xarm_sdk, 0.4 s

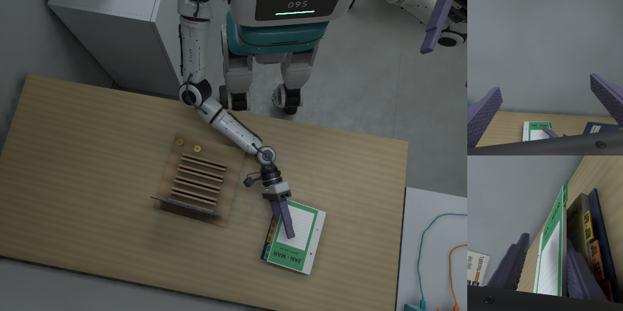R 715 -33 62, 97 19 -16, -11 -27 -96, 45. L 383 263 518, 87 -48 -7, -43 -83 37, 128. Base. Camera 646 -198 1106, -19 1 -98, 8 100 0
right.set_servo_cartesian([714.7, -33.5, 62.0, -99.6, -13.9, -76.7])
right.set_gripper_position(302)
left.set_servo_cartesian([383.3, 263.4, 518.4, 100.8, -68.0, 51.1])
left.set_gripper_position(850)
base.move(0.0, 0.0, 0.0)

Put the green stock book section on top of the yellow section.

right.set_servo_cartesian([715.5, -34.6, 63.0, -99.7, -14.0, -76.7])
right.set_gripper_position(324)
left.set_servo_cartesian([383.2, 263.4, 518.5, 100.8, -68.1, 51.1])
